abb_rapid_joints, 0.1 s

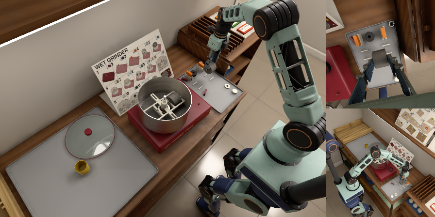R joints 5 45 -28 86 24 55 -41, 540 -231 147, -1 0 -100, 0 -100 0, 44. Torso joints 398. Base. Camera 158 552 926, 37 -40 -84, -69 -72 4
MoveAbsJ [5.4,45.3,-28.5,86.4,24.5,54.9,-41.3], vmax, fine, tool0;
g_MoveTo 44.3;
Set_torso [398.1];
Set_base [0.0,0.0,0.0];

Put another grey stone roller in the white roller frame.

MoveAbsJ [-1.0,40.2,-30.0,89.3,22.1,57.9,-35.2], vmax, fine, tool0;
g_MoveTo 33.5;
Set_base [0.0,0.2,0.0];
